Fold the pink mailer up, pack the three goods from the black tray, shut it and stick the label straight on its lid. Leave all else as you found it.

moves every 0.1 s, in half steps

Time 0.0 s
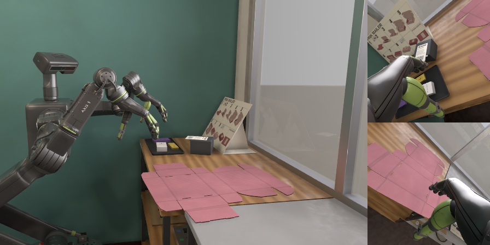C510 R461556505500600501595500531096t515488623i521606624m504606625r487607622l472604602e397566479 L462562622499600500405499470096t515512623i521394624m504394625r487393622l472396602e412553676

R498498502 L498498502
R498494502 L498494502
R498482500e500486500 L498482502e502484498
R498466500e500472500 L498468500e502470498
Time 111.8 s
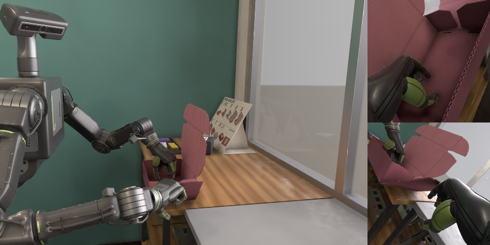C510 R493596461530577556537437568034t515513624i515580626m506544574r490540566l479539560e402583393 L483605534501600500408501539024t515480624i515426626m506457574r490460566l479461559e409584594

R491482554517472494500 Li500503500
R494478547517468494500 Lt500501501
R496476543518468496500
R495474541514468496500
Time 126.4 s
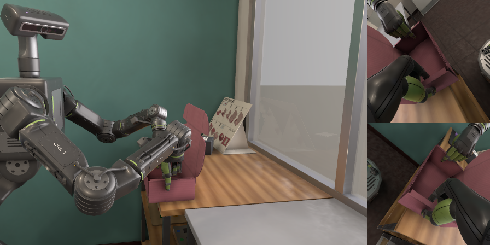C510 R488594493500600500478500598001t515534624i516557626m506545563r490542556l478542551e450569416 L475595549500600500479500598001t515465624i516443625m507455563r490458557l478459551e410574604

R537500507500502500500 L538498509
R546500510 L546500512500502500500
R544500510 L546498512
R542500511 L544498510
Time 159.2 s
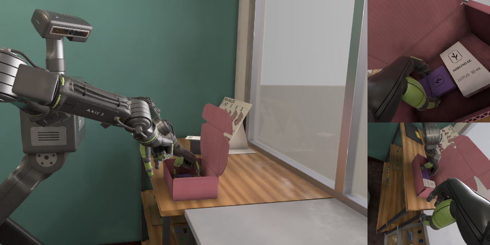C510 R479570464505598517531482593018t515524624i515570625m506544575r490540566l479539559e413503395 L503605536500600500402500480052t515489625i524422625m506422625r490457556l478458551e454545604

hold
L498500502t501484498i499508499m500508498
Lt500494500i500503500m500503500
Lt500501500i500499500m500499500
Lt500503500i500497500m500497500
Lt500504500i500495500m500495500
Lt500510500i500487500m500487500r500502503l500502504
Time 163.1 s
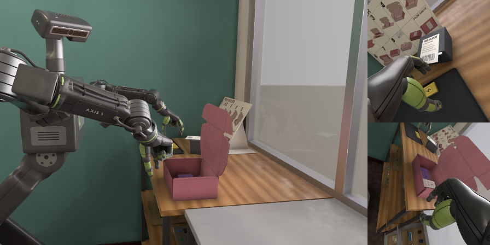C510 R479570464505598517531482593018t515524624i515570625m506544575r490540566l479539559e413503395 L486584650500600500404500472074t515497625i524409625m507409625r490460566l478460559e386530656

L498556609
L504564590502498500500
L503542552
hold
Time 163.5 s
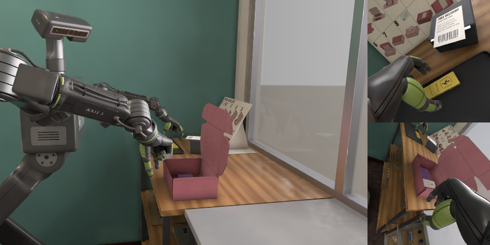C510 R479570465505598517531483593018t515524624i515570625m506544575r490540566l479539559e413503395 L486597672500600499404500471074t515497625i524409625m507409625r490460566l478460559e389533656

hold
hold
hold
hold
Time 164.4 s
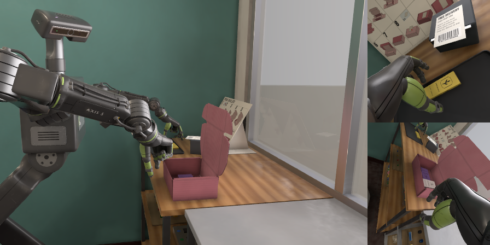C510 R479570464505598517531483593018t515524624i515570625m506544575r490540566l479539559e413503395 L486597672500600500404500471069t515506624i519399625m505445604r490460566l478460559e389533656

hold
hold
Li499500500m500501494
Lt500496501i499501500m500500496
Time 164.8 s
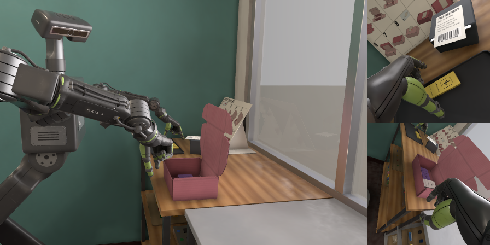C510 R479570464505598517531483593018t515524624i515570625m506544575r490540566l479539559e413503395 L486597672500600500404500471072t515512623i516394624m506457577r490460566l478460559e389533656

L498506498500502500500t500484502i500511502
L493516495500504500500
L491524495i500515497
L492528497500502500500i500512492
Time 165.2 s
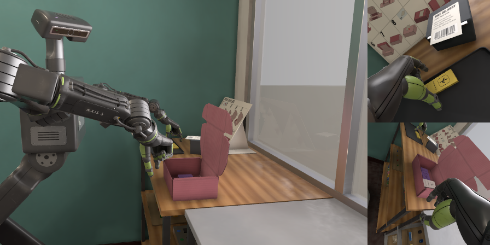C510 R479570464505598517531483593018t515524624i515570625m506544575r490540566l479539559e413503395 L485600671500600500404500473050t515497626i515407625m506456574r490460566l478460559e388533656

L496528499i500513485
L498528500t500501497i501509485
L496524499t500497494i500503493
L492516497t500492487i500502496
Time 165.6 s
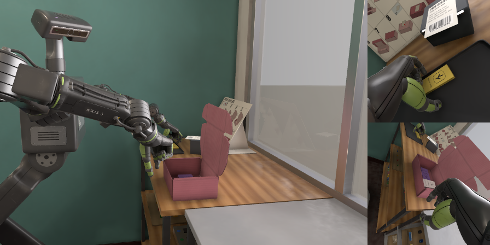C510 R479570464505598517531483593018t515524624i515570625m506544575r490540566l479539559e413503395 L485605671500600500404500473042t515496624i516421609m506456574r490460566l478460559e389535656

L483516494t501488484
L483514494t502489495i501505498m500500499r500500499
L481508494t501489503i502511497m500500497r500500497l501500498
L479510495t501483502i503517494
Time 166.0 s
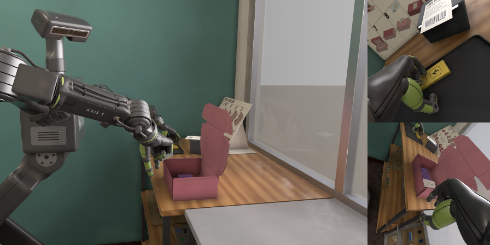C510 R479570464505598517531483593018t515524624i515570625m506544575r490540566l479539559e413503395 L482608670501600500404501473029t516484612i516424607m506456574r490460566l478460559e386534656

L479512495t501485497i502513496m500500497r500500497l501500497
L481516496t499507493i498490503m500500502r500500502l500500502
L490512497t498515493m500500502r500500502l500500502
L494508499t499516495i497484506
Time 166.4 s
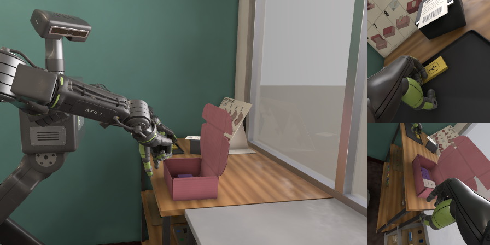C510 R479570464506598517531482593018t515524624i515570625m506544575r490540566l479539559e413503394 L478608669501600500404501473021t516480608i518432603m506457573r490460565l479460559e383534656

Lt500505498i497487505m500500501l500500501
Lt501499500i498489505m500500501r500500501
Li498489505
hold
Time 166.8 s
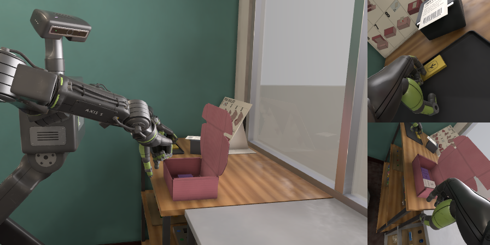C510 R479570464506598517531482593018t515524624i515570625m506544575r490540566l479539559e413503394 L478608669502600500404502473029t516484607i516423605m506457574r490460566l479460559e383534656

L498514500i498492505
hold
hold
L498504500
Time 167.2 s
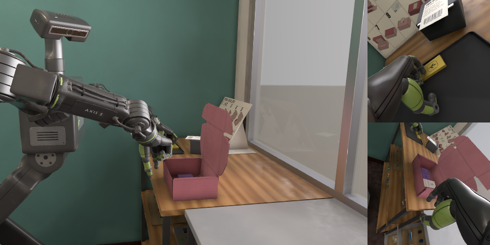C510 R479570464506598517531482593018t515524624i515570625m506544575r490540566l479539559e413503395 L478608669503600500404503473030t516484607i516421607m506456574r490460566l479460559e382534656

L500496502
L515494506
L528494510i500498502
L534494510i500501501
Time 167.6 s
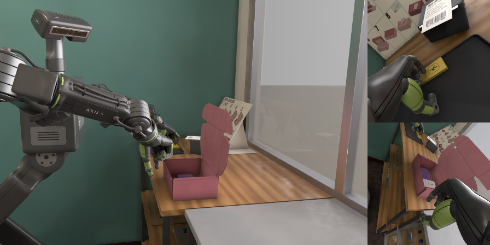C510 R479570464505598517531483593018t515524624i515570625m506544575r490540566l479539559e413503395 L481606671500600500404500473033t516484607i515416610m506456574r490460566l479460559e385534656

L534496510i501503500
L521504505i501503499
L506512501i501503498
L500510500i500503498
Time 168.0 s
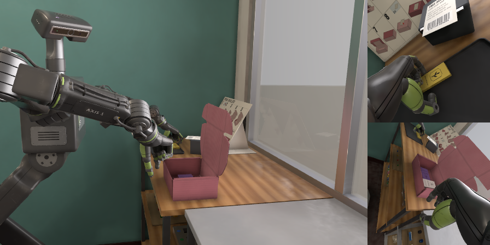C510 R479570464505598517531483593018t515524624i515570625m506544575r490540566l479539559e413503395 L485607672501600500404500473031t516484607i516420609m506456574r490460566l479460559e390536656

Li500503499
Li500502499
hold
hold
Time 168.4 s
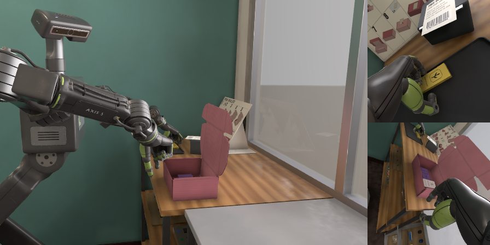C510 R479570464505598517531483593018t515524624i515570625m506544575r490540566l479539559e413503395 L485608672500600500404500473029t516484607i516423607m506456574r490460566l479460559e390536656

Li500501500
L494500499
L487500496
L483502494
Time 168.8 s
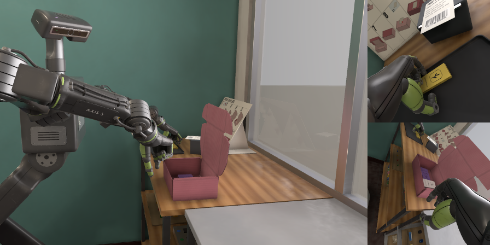C510 R479570464505598517531483593018t515524624i515570625m506544575r490540566l479539559e413503395 L484608671500600500404500473029t516484607i516423607m506456574r490460566l479460559e389535656

L481504492i500500501
L481504492i500499501
L481504494
L483504494
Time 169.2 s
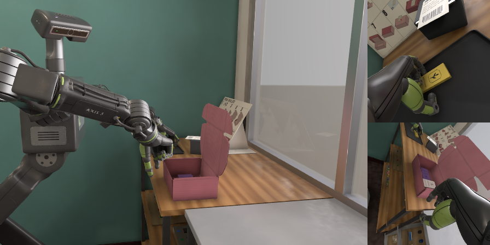C510 R479570464505598517531483593018t515524624i515570625m506544575r490540566l479539559e413503395 L480610670500600500404500473029t516484607i516423608m506456574r490460566l479460559e385535656

hold
hold
hold
Lt501494500i501505500
L500500500
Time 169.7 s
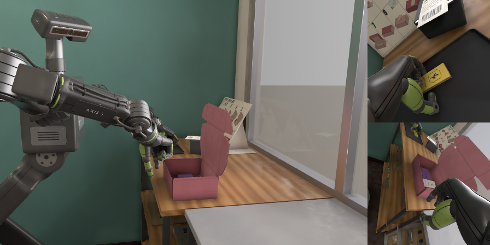C510 R479570464505598517531482593018t515524624i515570625m506544575r490540566l479539559e413503395 L479610670500600500404500473026t516481607i517424608m506456574r490460566l479460559e384535656

Li500505500
Li500505500
Li500505500
Li501505500
